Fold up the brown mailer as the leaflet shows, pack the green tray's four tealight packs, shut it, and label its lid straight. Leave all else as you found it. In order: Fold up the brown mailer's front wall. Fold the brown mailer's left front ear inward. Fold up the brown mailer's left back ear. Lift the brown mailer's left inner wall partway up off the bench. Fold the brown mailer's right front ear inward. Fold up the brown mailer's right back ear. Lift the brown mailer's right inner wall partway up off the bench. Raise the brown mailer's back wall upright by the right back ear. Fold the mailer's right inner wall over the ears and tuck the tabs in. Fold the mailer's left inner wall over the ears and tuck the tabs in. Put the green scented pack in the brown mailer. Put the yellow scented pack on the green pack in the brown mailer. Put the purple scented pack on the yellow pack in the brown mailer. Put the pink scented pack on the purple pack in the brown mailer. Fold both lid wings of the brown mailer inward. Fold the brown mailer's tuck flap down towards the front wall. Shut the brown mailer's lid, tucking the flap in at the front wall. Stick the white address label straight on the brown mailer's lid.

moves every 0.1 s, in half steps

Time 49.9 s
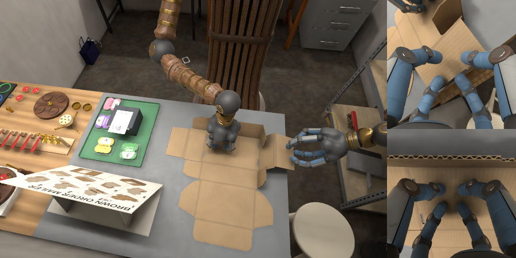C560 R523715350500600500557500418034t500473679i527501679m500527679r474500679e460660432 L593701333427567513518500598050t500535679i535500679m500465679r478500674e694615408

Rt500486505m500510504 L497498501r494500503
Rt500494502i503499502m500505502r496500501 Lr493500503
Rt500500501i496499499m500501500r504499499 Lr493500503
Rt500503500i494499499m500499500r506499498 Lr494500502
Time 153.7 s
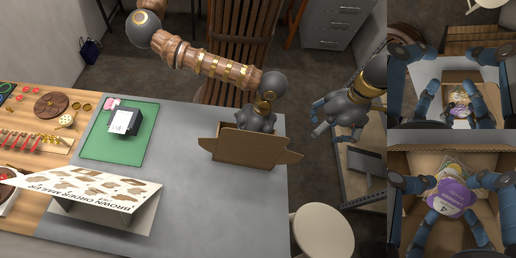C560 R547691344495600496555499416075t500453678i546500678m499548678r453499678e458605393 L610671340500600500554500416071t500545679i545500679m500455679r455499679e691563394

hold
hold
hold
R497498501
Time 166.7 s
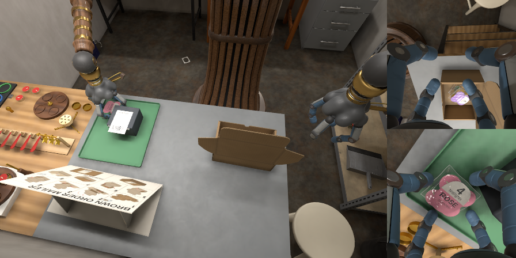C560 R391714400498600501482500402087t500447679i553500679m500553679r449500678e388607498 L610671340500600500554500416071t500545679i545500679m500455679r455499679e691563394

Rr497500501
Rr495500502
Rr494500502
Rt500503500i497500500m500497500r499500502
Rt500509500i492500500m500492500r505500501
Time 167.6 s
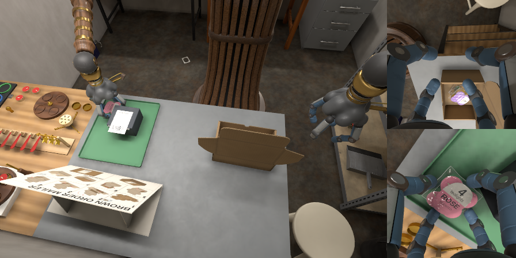C560 R391714401498600500483500402076t500453680i547500680m500549680r453500679e388608498 L610671340500600500554500416071t500545679i545500679m500455679r455499679e691563394

Rt500508496i488500495m500486494r513499495
Rt500509496i487500495r513500495
R501492503t500509497
R501460503i488500496
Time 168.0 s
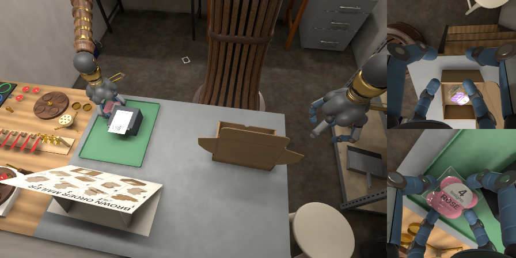C560 R391714401498600501483500402075t500453678i547500678m500548678r455500678e388608498 L609671340500600500554500416071t500545679i545500679m500455679r455499679e691563394

R502424501e488460505
R502408501e485444503
R507410499500498500500
R533426491500494500500
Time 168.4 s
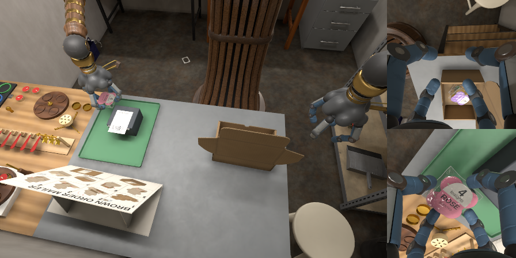C560 R392694400498600500483499401075t500453679i547500678m500548678r455500678e385597501 L610670340500600500554500416071t500545679i545500679m500455679r455499679e691563394

R560446479501490498500
R584470469501486498500e497492452
R599490464500484500500e500502438
R604498462500484500500e503510433
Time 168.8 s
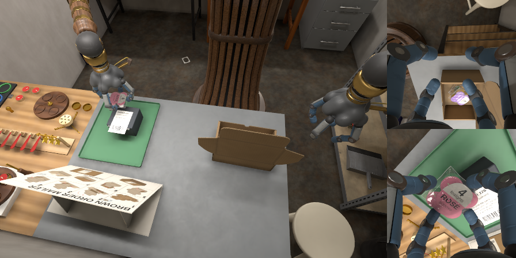C560 R408689394498600500493500400075t500453679i547500678m500548678r455500678e384595493 L610671340500600500554500416071t500545679i545500679m500455679r455499679e691563394

R603500464501484498500e507514426
R603498464501484498500e509512423
R605498465500484500500e513514420
R603498464498484499500e519516419
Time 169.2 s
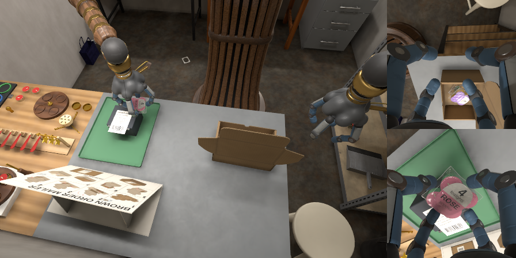C560 R434689385498600500506500400075t500453679i547500678m500548678r455500678e386597477 L610671340500600500554500416071t500545679i545500679m500455679r455499679e691563394

R603500464499482497500e522516416
R603498464501482498500e527516412
R603498464500484500500e532518410
R601498463498484499500e537514411
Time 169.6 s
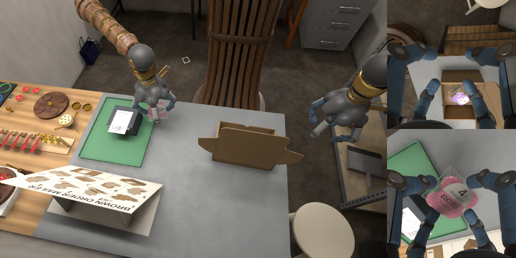C560 R454689377498600500518501402075t500453679i547500678m500548678r455500678e392600458 L610671340500600500554500416071t500545679i545500679m500455679r455499679e691563394

R603500464499484497500e542514409
R603498464499484497500e547512409
R601498463498484499500
R600498465498482499500
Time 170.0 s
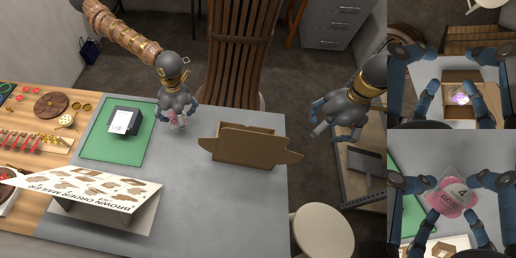C560 R479690368499600500532500405075t500453679i547500678m500548678r455500678e402603439 L610671340500600500554500416071t500545679i545500679m500455679r455499679e691563394

R600498465498482499500e562510415
R602498466498484499500e565506417
R600498465498484499500e570506420
R600498465501484498500e576506423
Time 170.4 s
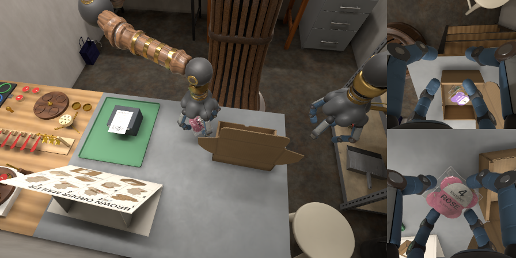C560 R502690359499600500544501410075t500453679i547500678m500548678r455500678e416604421 L610671340500600500554500416071t500545679i545500679m500455679r455499679e691563394

R601498463499484497500e580506428
R600498465498484499500e582504432
R601500468498486499500e587504436
R601500468498490499500e591504441
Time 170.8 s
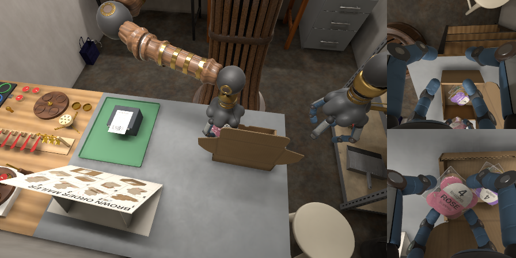C560 R525690351499600501553501415075t500453679i547500678m500548678r455500678e434605405 L610671339500600500554500416071t500545679i545500679m500455679r455499679e691563394

R601502468497494501500e592502447
R600504469e597506451
R594502473496500500500e592506460
R557500484
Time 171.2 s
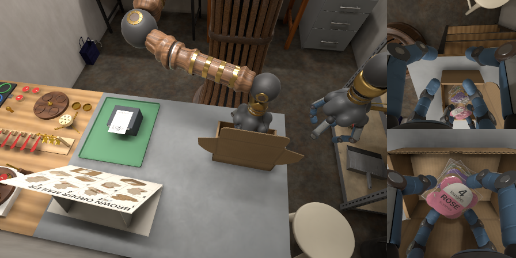C560 R546691344498600500555501416075t500453678i547500678m500548678r455500678e455605395 L610671339500600500554500416071t500545679i545500679m500455679r455499679e691563394

R518500496
R496498502
hold
hold
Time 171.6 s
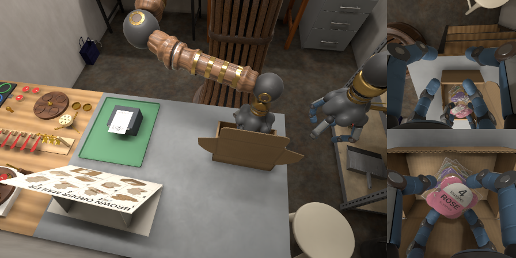C560 R546691344499600499555500416075t500453679i547500678m500548678r455500678e457605394 L610671340500600500554500416071t500545679i545500679m500455679r455499679e691563394

hold
R499500502
R496500502
hold
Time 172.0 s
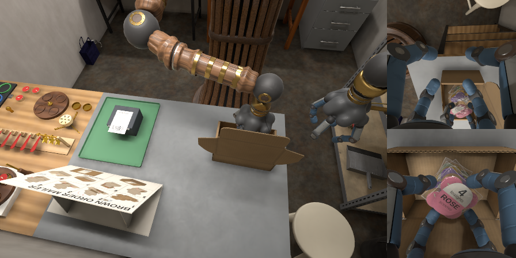C560 R547691344499600499555500416075t500453679i547500678m500548678r455500678e457606394 L610671340500600500554500416071t500545679i545500679m500455679r455499679e691563394

hold
hold
hold
R498526499
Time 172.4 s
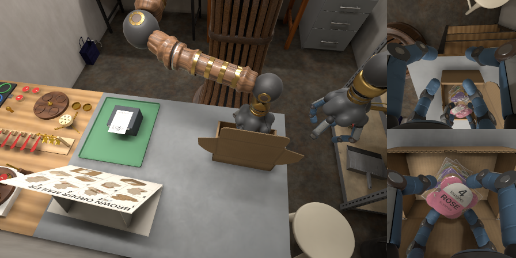C560 R546692344499600499555500416075t500453678i547500678m500548678r455500678e456606394 L610671340500600500554500416071t500545679i545500679m500455679r455499679e691563394

R498552499
R497552501
R497532501m499487496r513499496e512512500
R497514501
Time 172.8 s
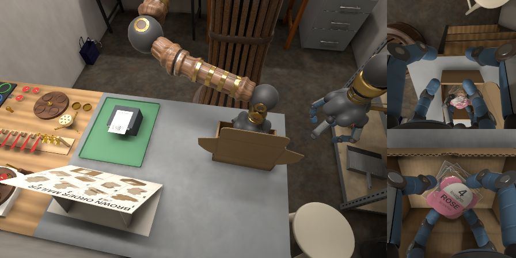C560 R546702343498600499555500416075t500453679i547500678m500548678r455500678e458611395 L610671339500600500554500416071t500545679i545500679m500455679r455499679e691563394

hold
R498498503500500500500
hold
Rt500506498i491500497m499490497r510500497
Rt500502499i497500499m500497499r503500499
Rt500499500i501500500m500501500r499500500
Rt500499500i501500500m500501500r499500500
Rt500498500i502500500m500502500r498500500
Rt500498500i502500500m500502500r498500500
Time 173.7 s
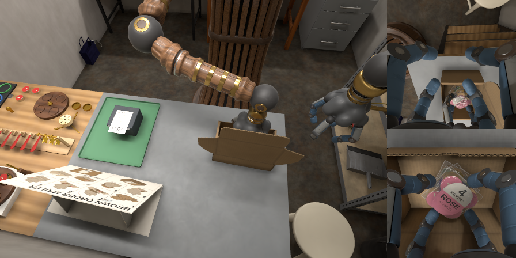C560 R546702343498600499555500416080t500451679i549500679m500550679r452500679e458610395 L610671340500600500554500416071t500545679i545500679m500455679r455499679e691563394

Rt500495500i504500500m500505500r494500500
Rt500496500m500504500
Ri503500500m500502500
hold
R500494504r499500500
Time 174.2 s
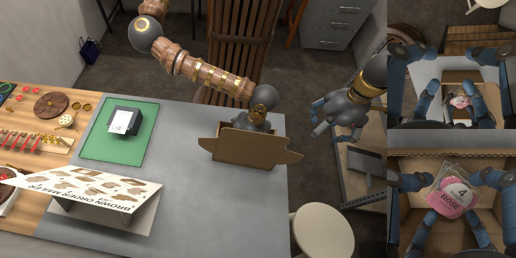C560 R546702343498600499555500416088t500447679i553500679m500554679r447500679e458610395 L610671340500600500554500416071t500545679i545500679m500455679r455499679e691563394

R499462506501500498500
R500434509
R499450506501500498500
hold
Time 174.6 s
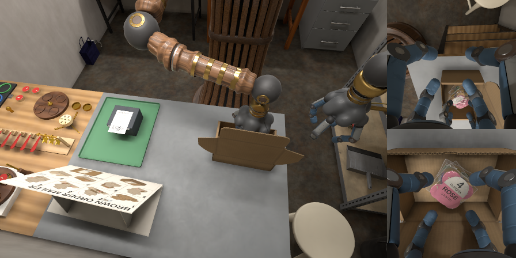C560 R546692344500600500555500416088t500447679i553500679m500554679r447500679e456607395 L610671340500600500554500416071t500545679i545500679m500455679r455499679e691563394

R499498502
hold
R495496504500498500500t500502500i498500500m500498500r502500500 L497496501t500496500i497500500m500503500r503501500
R477488512497484498500t500508500i492500500m500492500r508500500 L491488492t500491500i492500500m500508500r509501500
